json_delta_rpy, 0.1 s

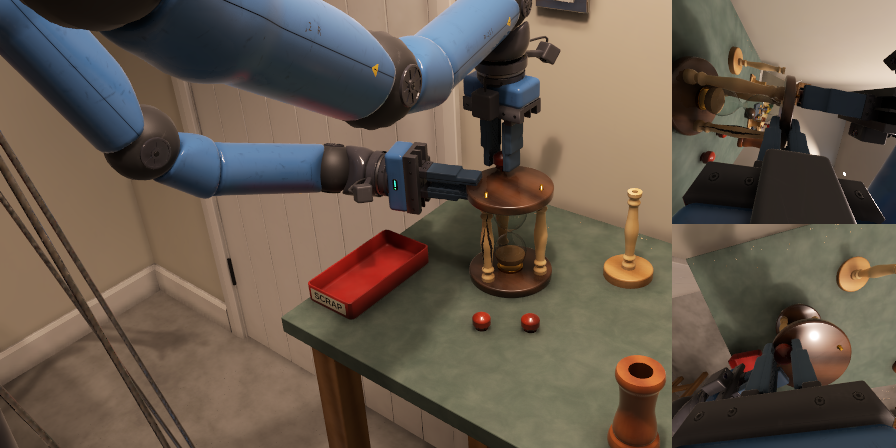R 659 -8 174, 0 0 -100, 12 -99 0, 23. L 609 4 146, 45 -89 0, 0 0 100, 13. Base. Camera -96 -718 718, 46 72 -52, 79 -60 -12

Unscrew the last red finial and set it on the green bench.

{"right": {"position": {"x": -0.2, "y": 0.0, "z": 0.9}, "grip": 0.00}, "left": {"grip": 0.01}}
